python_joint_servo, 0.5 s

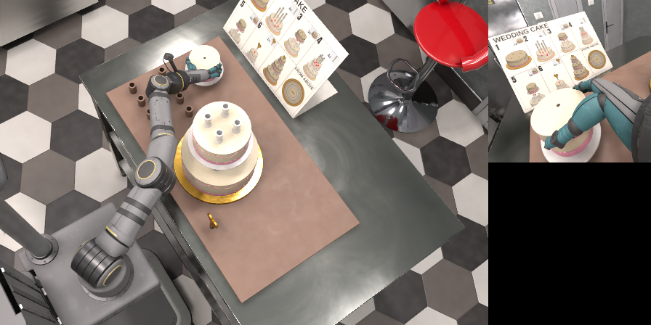R joints -19 77 61 54 47 -57 -14, 641 427 82, 60 64 -48, 72 -70 -4, 81, tips 12 -13 102, 17 91 103, 3 91 105. Torso joints 539. Base. Camera 123 -376 1570, 27 28 -92, 83 -55 8
arm.servo_j([-0.324, 1.349, 1.069, 0.941, 0.825, -0.990, -0.247])
arm.gripper.move(0.081)
arm.move_thumb(0.012, -0.013, 0.102)
arm.move_index(0.017, 0.091, 0.103)
arm.move_middle(0.003, 0.091, 0.105)
torso.move(0.539)
base.move(0.000, 0.000, 0.000)

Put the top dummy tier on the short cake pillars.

arm.servo_j([-0.300, 1.286, 1.098, 0.971, 0.878, -1.010, -0.300])
arm.gripper.move(0.077)
arm.move_thumb(0.014, 0.017, 0.105)
arm.move_index(0.017, 0.072, 0.107)
arm.move_middle(0.004, 0.077, 0.106)
